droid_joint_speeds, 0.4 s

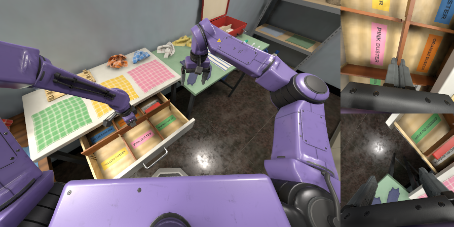R joints 98 32 95 84 52 124 -173, 552 -129 250, 0 0 -100, -5 100 0, 94. L joints 147 12 15 125 -29 -35 -4, 402 193 101, 0 0 -100, 80 60 0, 5. Torso joints 691. Base. Camera 119 -2 650, 53 -2 -85, -3 -100 0

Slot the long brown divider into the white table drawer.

[0.00, 0.00, 0.00, 0.00, 0.00, 0.00, 0.00, 0.00, -0.02, -0.01, 0.00, 0.00, -0.01, 0.02, 0.00, 1.00, 0.000, 0.000, 0.000, 0.000]
